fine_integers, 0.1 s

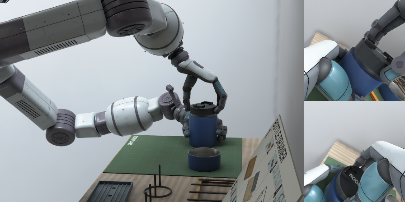R 819 84 133, 0 2 -100, 92 -38 0, 79, tips 21 8 153, 30 108 155, 5 107 154. L 816 75 40, -21 -92 -33, -97 23 -2, 84, tips 26 -7 153, 32 -109 154, 7 -112 154. Base. Camera 419 -1517 505, 14 97 -21, 99 -15 -2
81862,8413,13293,-26045,-17364,-173,7942,2108,759,15327,3014,10771,15478,540,10712,15430,81594,7506,4020,12428,-15908,9080,8351,2617,-658,15317,3164,-10889,15424,680,-11209,15423,0,0,0

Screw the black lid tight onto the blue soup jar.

82114,8314,13192,-29701,-10349,1,6460,2303,2046,15328,2913,9855,15477,591,10448,15427,81529,7391,3119,12487,-15848,8979,6895,2405,-4687,14814,2966,-8194,15248,613,-9771,15313,-6,-5,1
